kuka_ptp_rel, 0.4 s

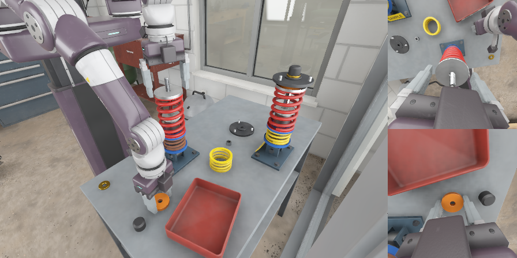R joints -9 92 15 39 0 35 0, 536 -117 16, -1 -1 -100, 16 -99 0, 51. L joints -21 35 23 92 0 30 0, 445 39 273, -1 0 -100, -37 -93 0, 94. Torso joints 827. Base. Camera 838 -279 479, -57 59 -57, 74 67 -4

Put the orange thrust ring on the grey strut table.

R: PTP_REL {A1 0.02, A2 0.35, A3 0.24, A4 -0.87, A5 0.03, A6 0.32, A7 -0.04}
R: GRIP(40.8)
L: PTP_REL {A1 0.11, A2 0.60, A3 0.06, A4 -0.46, A5 0.04, A6 -0.15, A7 -0.14}
